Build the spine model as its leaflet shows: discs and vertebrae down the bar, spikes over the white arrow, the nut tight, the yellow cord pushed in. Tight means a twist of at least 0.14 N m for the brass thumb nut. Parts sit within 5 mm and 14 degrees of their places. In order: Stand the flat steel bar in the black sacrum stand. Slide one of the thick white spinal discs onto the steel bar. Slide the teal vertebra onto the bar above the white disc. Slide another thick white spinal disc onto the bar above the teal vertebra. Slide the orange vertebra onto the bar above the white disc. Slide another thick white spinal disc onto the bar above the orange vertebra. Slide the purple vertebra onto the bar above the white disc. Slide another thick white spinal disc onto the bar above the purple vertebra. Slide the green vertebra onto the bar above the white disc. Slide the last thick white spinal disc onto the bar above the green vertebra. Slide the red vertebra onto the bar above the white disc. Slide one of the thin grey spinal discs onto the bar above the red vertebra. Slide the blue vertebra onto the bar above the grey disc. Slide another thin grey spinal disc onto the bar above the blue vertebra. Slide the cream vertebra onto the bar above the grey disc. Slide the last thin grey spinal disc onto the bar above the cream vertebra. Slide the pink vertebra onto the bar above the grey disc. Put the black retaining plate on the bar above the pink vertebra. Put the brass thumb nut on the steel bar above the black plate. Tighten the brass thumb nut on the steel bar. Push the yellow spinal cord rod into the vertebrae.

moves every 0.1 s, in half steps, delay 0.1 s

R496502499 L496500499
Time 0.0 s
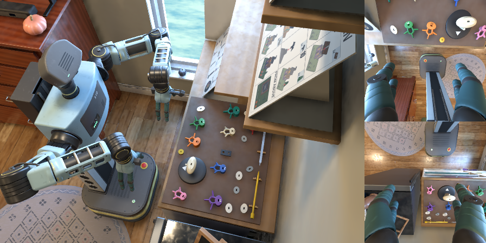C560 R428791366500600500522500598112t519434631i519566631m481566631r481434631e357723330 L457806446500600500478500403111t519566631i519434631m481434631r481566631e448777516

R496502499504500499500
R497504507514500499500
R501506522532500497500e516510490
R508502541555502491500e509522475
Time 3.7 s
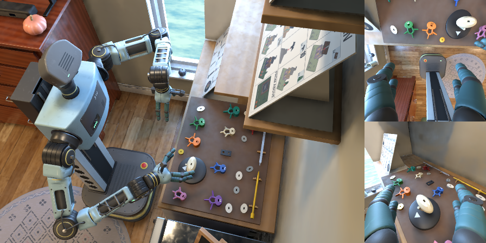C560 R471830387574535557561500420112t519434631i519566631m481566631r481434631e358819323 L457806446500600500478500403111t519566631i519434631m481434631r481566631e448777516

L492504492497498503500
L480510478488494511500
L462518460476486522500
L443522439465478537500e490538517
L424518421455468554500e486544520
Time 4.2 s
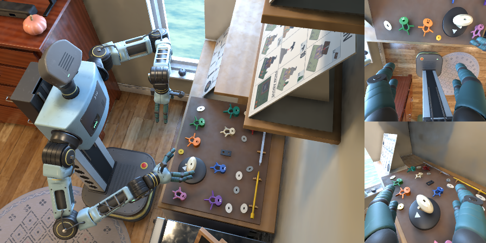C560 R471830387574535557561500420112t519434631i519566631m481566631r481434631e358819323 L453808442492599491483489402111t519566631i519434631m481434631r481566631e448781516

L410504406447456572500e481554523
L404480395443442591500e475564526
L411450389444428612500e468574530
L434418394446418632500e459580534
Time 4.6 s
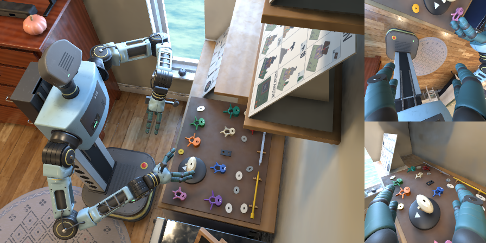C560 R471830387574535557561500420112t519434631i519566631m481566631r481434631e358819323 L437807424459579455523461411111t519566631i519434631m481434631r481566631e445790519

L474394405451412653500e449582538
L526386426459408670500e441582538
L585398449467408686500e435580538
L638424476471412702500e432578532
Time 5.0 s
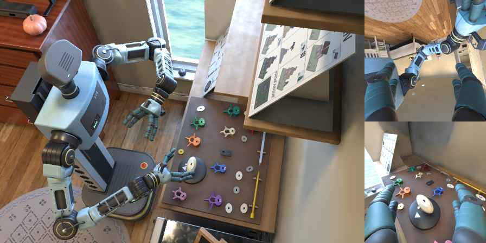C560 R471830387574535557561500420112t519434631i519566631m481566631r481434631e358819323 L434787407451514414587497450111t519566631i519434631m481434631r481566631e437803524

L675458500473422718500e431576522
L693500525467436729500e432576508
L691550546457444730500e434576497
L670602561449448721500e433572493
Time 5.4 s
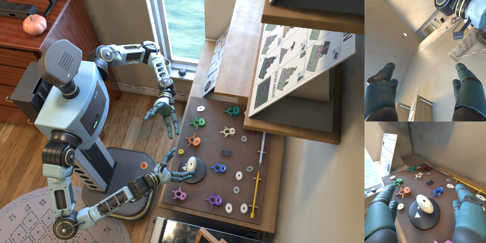C560 R471830387574535557561500420112t519434631i519566631m481566631r481434631e358819323 L466779408513470405537590477111t519566631i519434631m481434631r481566631e427814527

L638644573447448705500e435566493
L596666576447448685500e439554492
L558672573452448663500e445544494
L525660564458452637500e454532494
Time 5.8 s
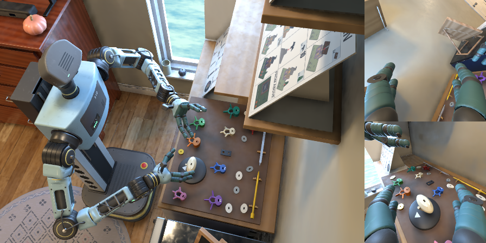C560 R471830387574535557561500420112t519434631i519566631m481566631r481434631e358819323 L491803421566496425441560446111t519566631i519434631m481434631r481566631e416823527

L502638553468458610500e462524496
L489608542478466581500e473514500
L486572528488476554500
L489538513495486530500
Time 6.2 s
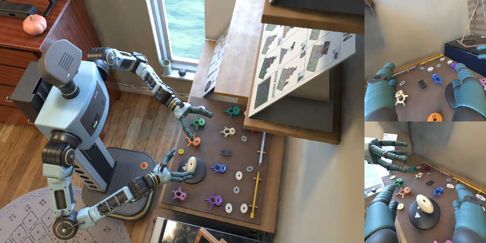C560 R471830387574535557561500420112t519434631i519566631m481566631r481434631e358819323 L492827431574529439435505424111t519566631i519434631m481434631r481566631e410827526

hold
hold
L498502499
hold
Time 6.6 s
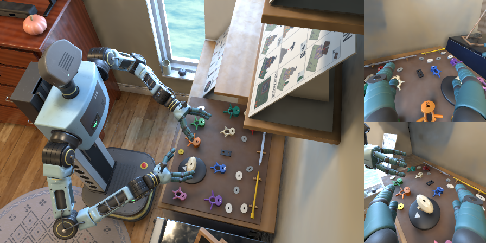C560 R471830387574535557561500420112t519434631i519566631m481566631r481434631e358819323 L492830432573535442438499421111t519566631i519434631m481434631r481566631e409828526

hold
B504501500
B515505499
B527509497
B538513496
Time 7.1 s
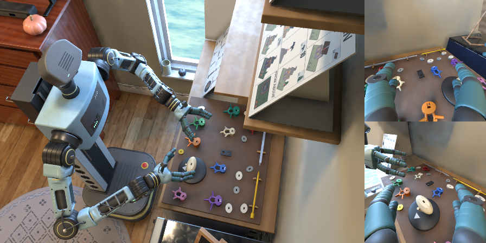C560 R474829387575535556560500420112t519434631i519566631m481566631r481434631e364819324 L495830432574535442438499421111t519566631i519434631m481434631r481566631e416827526

B546515495
B549516495
B547515496
B543514496
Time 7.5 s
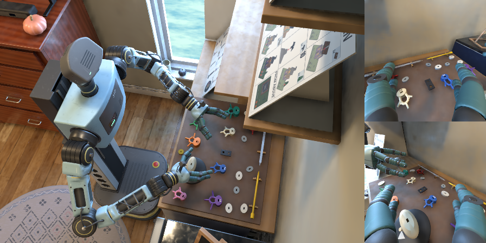C560 R494830386576535556559500419112t519434631i519566631m481566631r481434631e385820326 L516830431573535441437499422111t519566631i519434631m481434631r481566631e439827528

B536512496
B525508498
B512504499
hold
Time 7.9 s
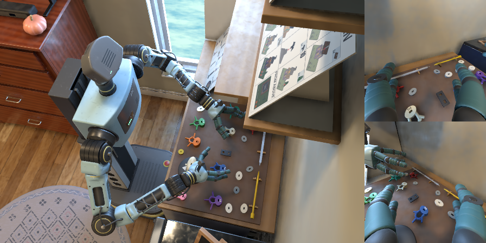C560 R510831387576536555559500419112t519434631i519566631m481566631r481434631e397820327 L532831432572535440436498423111t519566631i519434631m481434631r481566631e452827529

hold
hold
hold
hold
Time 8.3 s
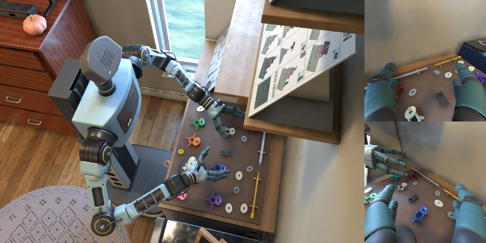C560 R508830387576535555558500419112t519434631i519566631m481566631r481434631e397820327 L530830431572535440436499423111t519566631i519434631m481434631r481566631e452827528

hold
hold
hold
hold
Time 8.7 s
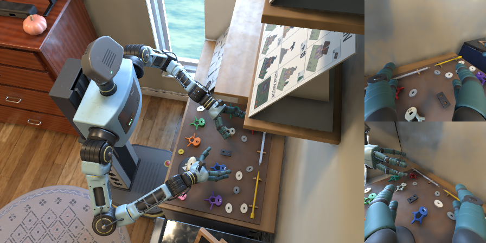C560 R509830387576535555558500419112t519434631i519566631m481566631r481434631e397820327 L531831432572535440436499423111t519566631i519434631m481434631r481566631e452827528

hold
R495502503495498503500t500510500i500491500m500491500r500509500
R489502505489494507500t500512500i500488500m500488500r500512500
R481506507483488513500t500511500i500489500m500489500r500512500
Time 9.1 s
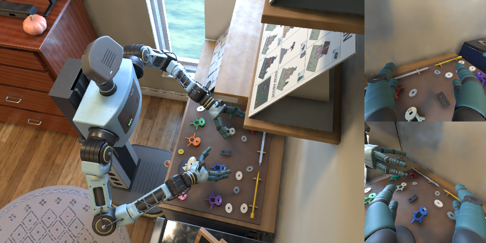C560 R508830387575537555559499419107t519439632i519562632m481562632r481438632e397820327 L531831431572535440436499423111t519566631i519434631m481434631r481566631e452827528

R475508508475486517500t500509500i500489500m500489500r500511500
R471512508472484520500t500509501i500487502m500487502r500513502
R470512510470482520500t500503500i500497500m500497500r500503500
R470512510469480523500t500507500i500489500m500489500r500511500
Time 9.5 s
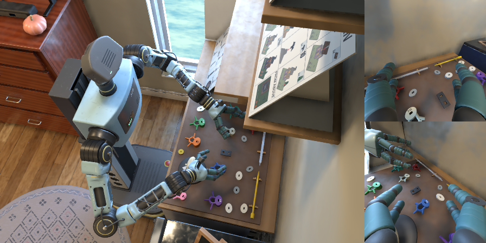C560 R504833388566552554566494425081t519451632i519548632m481548632r481452632e401816324 L531831431572535440436499423111t519566631i519434631m481434631r481566631e452827528

R470512510469480523500t500519499i500470497m500470497r500530497
R470512510469482523500t500504500i500494500m500494500r500506500
R470512512468482521500t500494499i500509499m500509499r500491499
R470512512469482523500
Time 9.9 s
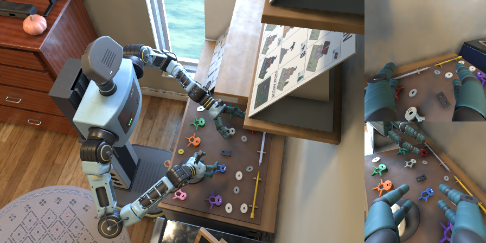C560 R499836390552570549575490435055t519462632i519533632m481533632r481468632e408814324 L531831431572535440436499423111t519566631i519434631m481434631r481566631e452827528

R470512512469482523500
R472512511469482523500t500497500
R472512511471480522500
R470514512471480522500
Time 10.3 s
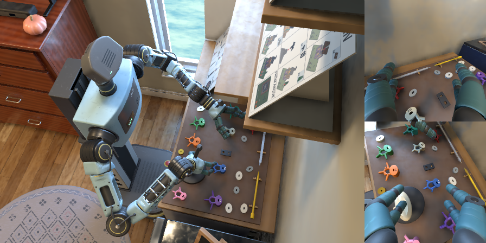C560 R493838392537584539583489446081t519451631i519548631m481548631r481452631e416813326 L531831432572535440436499423111t519566631i519434631m481434631r481566631e452827528

R470514512469482523500
R470514512468482521500
R470512512468482521500
R470514512469482523500
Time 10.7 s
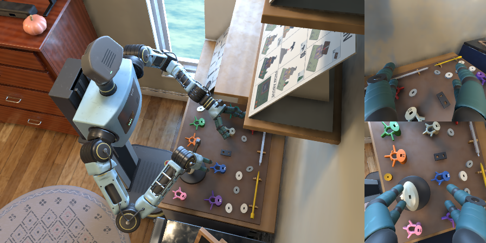C560 R488841393521594526590491458082t519451631i519549631m481549631r481451631e425813329 L531831432572535440436499423111t519566631i519434631m481434631r481566631e452827528

R471514514469482523500
R472512513470482520500e552484526
R474510511473484517500e548474518
R479508507479488514500e540472512
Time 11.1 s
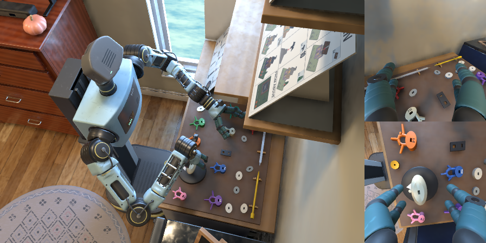C560 R483844395507599509595496469082t519451631i519549631m481549631r481451631e434810334 L531831432572535440436499423111t519566631i519434631m481434631r481566631e452827528

R485506504485492512500e529478509
hold
R494500502497498503500
hold
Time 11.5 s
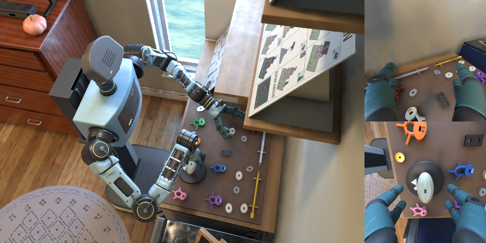C560 R480845396500600500597500474082t519451631i519549631m481549631r481451631e437808335 L531831432572535440436499423111t519566631i519434631m481434631r481566631e452827528

hold
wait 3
R501500502
R501498504
hold
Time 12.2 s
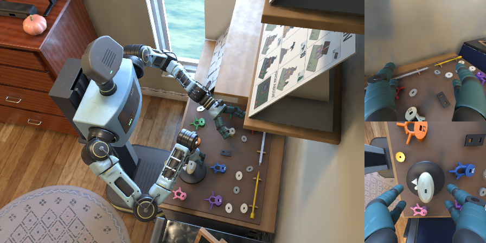C560 R480845396500600500597500474082t519451631i519549631m481549631r481451631e438808335 L531831432572535440436499423111t519566631i519434631m481434631r481566631e452827528

hold
hold
R498516501t500503500i500497500m500497500r500503500e501494496
R499532502i500499500m500499500r500501500e500490492
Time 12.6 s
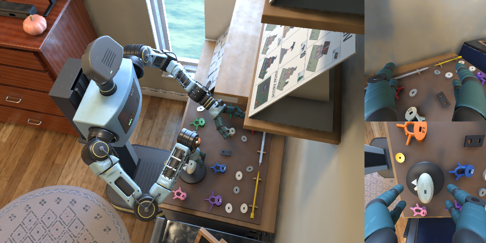C560 R481846396500600500597500474081t519451631i519549631m481549631r481452631e438807335 L531831432572535440436499423111t519566631i519434631m481434631r481566631e452827528

R501548502t500510500i500485500m500485500r500515500e497498495
R501554502t500504500i500496500m500496500r500504500e494506500
R500550500t500505500i500496500m500496500r500504500
R498540501t500504500i500494500m500494500r500506500
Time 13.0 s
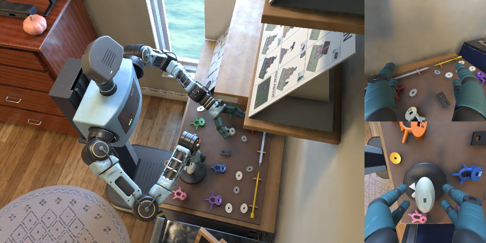C560 R481855397500600500597500474067t519458631i519541631m481541631r481459631e437808335 L531831432572535440436499423111t519566631i519434631m481434631r481566631e452827528

R498526499t500518497i500473495m500473495r500527495
R498516499t500503500i500497500m500497500r500503500
R498508501i500503500m500503500
hold
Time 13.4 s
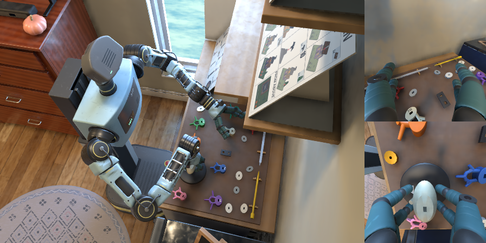C560 R481859397500600500597500474050t519465631i519532631m481532631r481469631e436809335 L531831432572535440436499423111t519566631i519434631m481434631r481566631e452827528

R498500501
Rr500497500
hold
Rt500506500i500494500m500494500r500506500
Rt500512500i500488500m500488500r500512500
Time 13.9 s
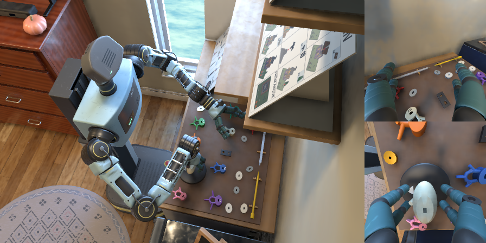C560 R481859397500600500597500474057t519463631i519537631m481537631r481463631e436809335 L531831432572535440436499423111t519566631i519434631m481434631r481566631e452827528

Rt500512500i500488500m500488500r500512500
Rt500512500i500488500m500488500r500512500
Rt500503500i500497500m500497500r500503500
Rt500509497i500486496m500486496r500514496
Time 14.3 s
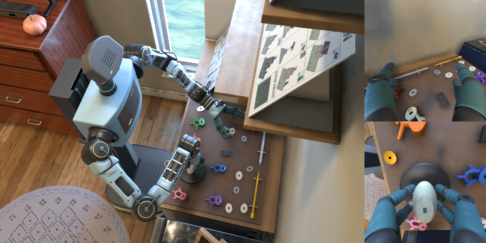C560 R481859397500600500597500474031t519477631i519524631m481524631r481476631e436809335 L531831432572535440436499423111t519566631i519434631m481434631r481566631e452827528

Rt500505500i500495500m500495500r500505500
Ri500495500m500495500r500505500
Rt500505499i500491498m500488497r500512497
Rt500517492i500474487m500471486r500529486
Rt500523488i500465480m500462478r500538478
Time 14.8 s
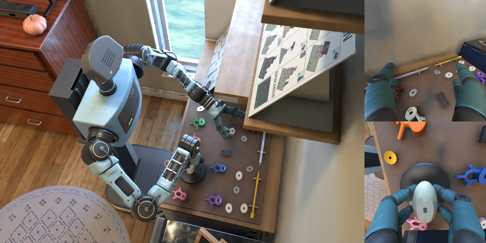C560 R481859397500600500597500474020t519481631i519518631m481521631r481479631e436809335 L531831432572535440436499423111t519566631i519434631m481434631r481566631e452827528

Rt500519491i500471484m500467482r500533482
Rt500517492i500474486m500470484r500531484
Rt500516493i500474487m500471485r500530485
Rm500470485
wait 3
R498494501
R498492501
hold
hold
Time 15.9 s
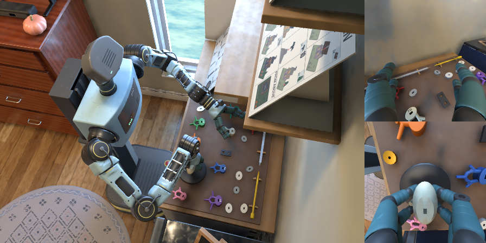C560 R481859397500600500597500474017t519483629i519516630m481519630r481480631e436809335 L531831432572535440436499423111t519566631i519434631m481434631r481566631e452827528

hold
R498484501
R498476501500502500500
R498476499500514500500
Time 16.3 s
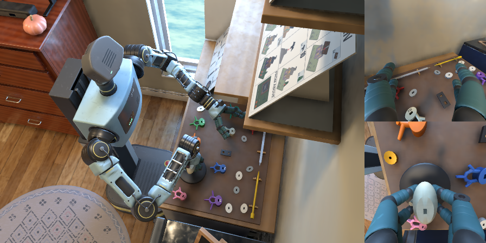C560 R481858397500600500597500474017t519483629i519516630m481519630r481480631e436809335 L531831432572535440436499423111t519566631i519434631m481434631r481566631e452827528

R498478499500530500500
R498486499500542500500
R498490501500546500500
R496494501500548500500
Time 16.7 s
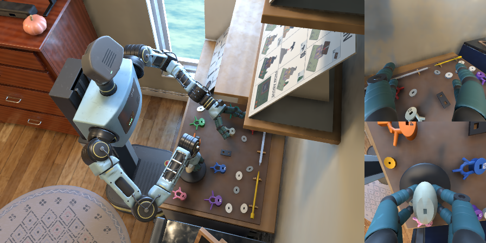C560 R481856397500600500589500454017t519483629i519516630m481519630r481480631e436810335 L531831432572535440436499423111t519566631i519434631m481434631r481566631e452827528

R496494501500548500500
R498494499498548501500
R496494499498546501500
R498494501500546500500
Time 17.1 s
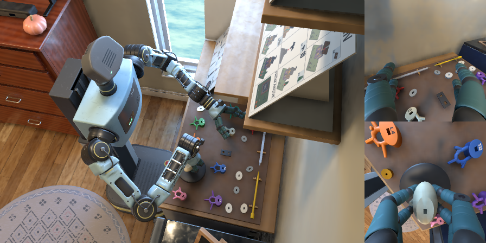C560 R481856396499600500571500430017t519483629i519516630m481519630r481480631e435812336 L531831432572535440436499423111t519566631i519434631m481434631r481566631e452827528

R498494501499546498500
R496494501500548500500
R496494499500548500500
R496494501500548500500e499506502
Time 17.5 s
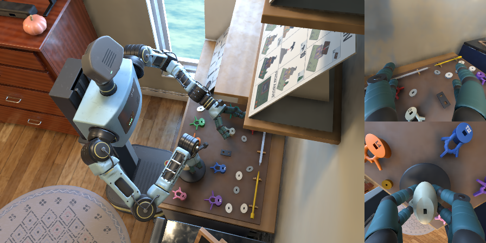C560 R481855396500600500547500412017t519483629i519516630m481519630r481480631e434814337 L531831432572535440436499423111t519566631i519434631m481434631r481566631e452827528

R496496501500544500500
R498500501498536501500
R498506499498524501500
R498510499
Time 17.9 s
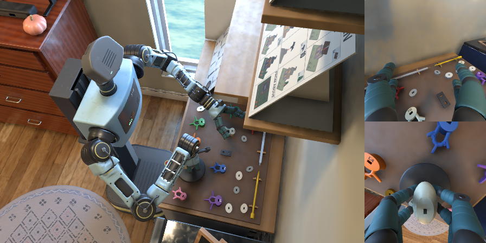C560 R481856396499600500525500403017t519483629i519516630m481519630r481480631e434815338 L531831432572535440436499423111t519566631i519434631m481434631r481566631e452827528

R498510499
R498506501
hold
hold
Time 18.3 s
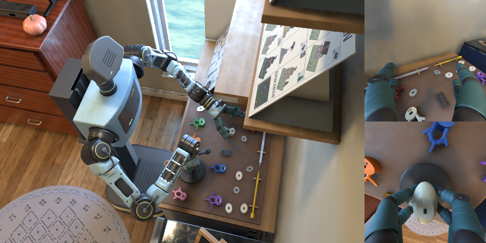C560 R481859396499600500524500403017t519483629i519516630m481519630r481480631e433816338 L531831432572535440436499423111t519566631i519434631m481434631r481566631e452827528

R496496501
hold
R498494501502502499500
hold
hold
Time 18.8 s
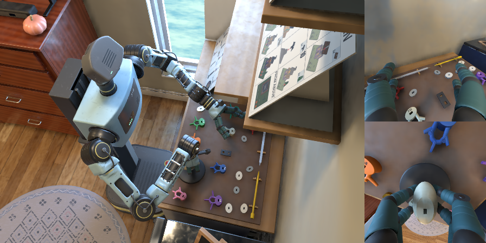C560 R481859396500600500523500403017t519483629i519516630m481519630r481480631e433816338 L531831432572535440436499423111t519566631i519434631m481434631r481566631e452827528

R498500499t499512495i501480491m501476489r501524489
Rt500504499i500493498m500492498r500508498
Rt500499500i500501500m500501500r500499500
Rt500497500i500503500m500503500r500497500
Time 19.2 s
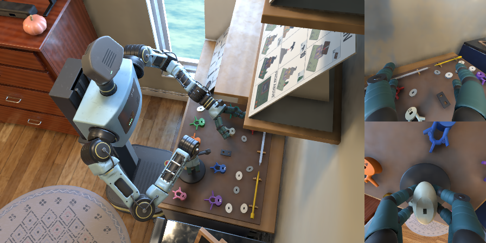C560 R481859396500600500523500403020t519481630i519517630m481520631r481479631e433816338 L531831432572535440436499423111t519566631i519434631m481434631r481566631e452827528

Rt500496500i500505500m500505500r500495500
R498498501t500482501i500519501m500518500r500483500
Rt500480501i500520501r500483500
R498498501t500486501i500515501m500513500r500488500
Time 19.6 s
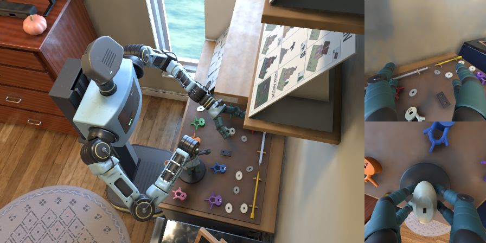C560 R481859396500600501523501403048t519467631i519531631m481533631r481467631e433816338 L531831432572535440436499423111t519566631i519434631m481434631r481566631e452827528

Ri500507500m500505500
hold
R498496501
R498484501
R498468501
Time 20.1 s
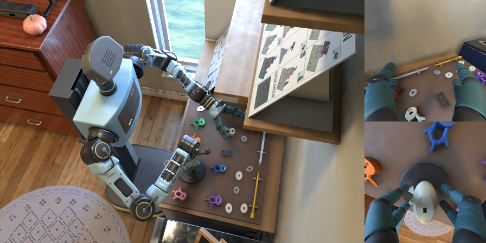C560 R480859396500600500523501403060t519462631i519538631m481538631r481462631e433816338 L531831432572535440436499423111t519566631i519434631m481434631r481566631e452827528

R498448501e520470491
R498436501e528450482
R498440499e528448482
R498454499e522462488
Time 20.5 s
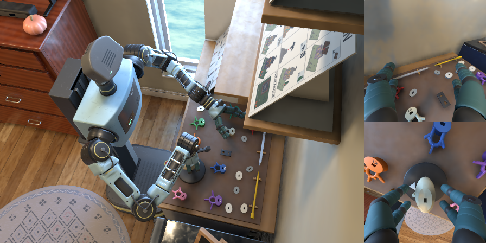C560 R481850396500600500523500403060t519462631i519538631m481538631r481462631e437809335 L531831432572535440436499423111t519566631i519434631m481434631r481566631e452827528

R498474499e513478495
hold
hold
hold
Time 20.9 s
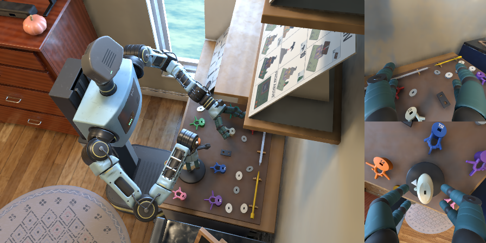C560 R480845396500600500523501403060t519462631i519538631m481538631r481462631e438806335 L531831432572535440436499423111t519566631i519434631m481434631r481566631e452827528

hold
hold
R498500501
R498502501
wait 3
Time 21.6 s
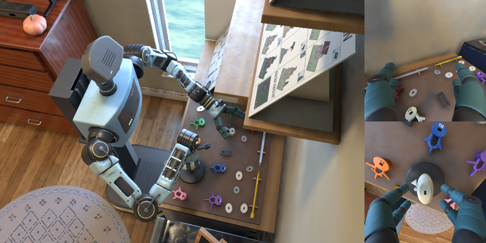C560 R480846396500600501523501403060t519462631i519538631m481538631r481462631e438807335 L531831432572535440436499423111t519566631i519434631m481434631r481566631e452827528

R496496491504492493500t500505500i500495500m500495500r500505500 L506512500508506500500t500494500i500506500m500506500r500494500
R491494482511484485500 L517526502519512501500t500488500i500512500m500512500r500488500
R485490465521474476500t500501500i500499500m500499500r500501500 L534546504532520502500t500488500i500512500m500512500r500488500
R480486454529466470500t500508499i500487498m500487498r500513498 L545560507542526503500t500489500i500511500m500511500r500489500
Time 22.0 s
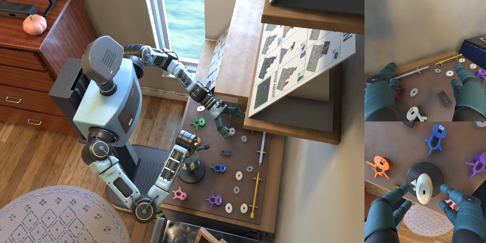C560 R480845395505600505529503404052t519466631i519534631m481535631r481465631e432806329 L533834432569539439433504426100t519558631i519441631m481441631r481559632e456824529

R477484444532460465500t500501500i500499500m500499500r500501500 L554564509550530503500t500489500i500511500m500511500r500489500
R474484441534458462500t500508498i500489498m500489498r500511498 L556562510553532505500t500489500i500511500m500511500r500489500
R474484439536456462500t500498501i500504501m500504501r500496501 L558554510555534504500t500489500i500511500m500511500r500489500
R474484439537456461500t500498500 L558544510555534506500t500489500i500511500m500511500r500489500
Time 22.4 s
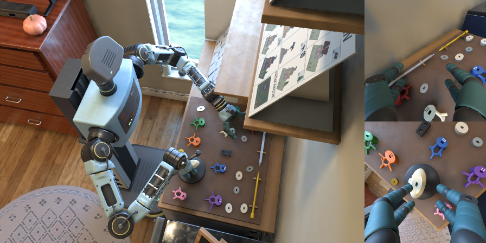C560 R476842385522594527553512416041t519470630i519528630m481528630r481472630e408797315 L543846433557559443421522443074t519544631i519454631m481454631r481546631e469815527

R474484439537456459500i500506501 L558532508555534506500t500489500i500511500m500511500r500489500
R475484436537456459500m500503500 L555522506553534507500t500489500i500511500m500511500r500489500
R477486434537458459500r500499500 L555510506553534505500t500488500i500512500m500512500r500488500
R480488431535460460500 L557500506553534505500t500488500i500512500m500512500r500488500
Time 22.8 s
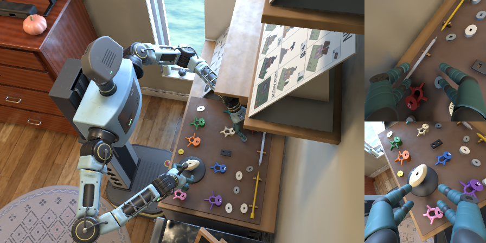C560 R472839375531578555577513438049t519467631i519533631m481533631r481467631e387778311 L553853434544578455410534471049t519531631i519466632m481466632r481534632e481808516

R482488432535462460500 L557490506555534504500t500492500i500513500m500512500r500487500
R484490438532464463500 L557482504555534504500t500494499i500506499m500506499r500494499
R486490454527470470500 L553474505552532503500i500506499m500506499r500494499
R490492468521478478500 L549470504548528502500t500495499i500506498m500506498r500494498
